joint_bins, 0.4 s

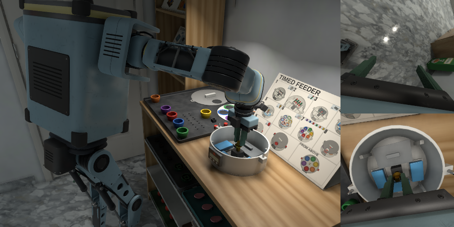R joints 81 102 -99 112 81 -60 -143, 249 -558 880, 0 -1 -100, -42 -91 1, 20. L joints 30 18 -119 36 -91 45 -122, -17 321 458, -62 17 -76, -26 87 41, 110. Torso joints 494. Base. Camera -585 -829 1454, 71 52 -47, 58 -81 -1

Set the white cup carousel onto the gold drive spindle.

137 124 158 134 139 91 137 54 128 128 128 128 128 128 128 255 128 128 128 128
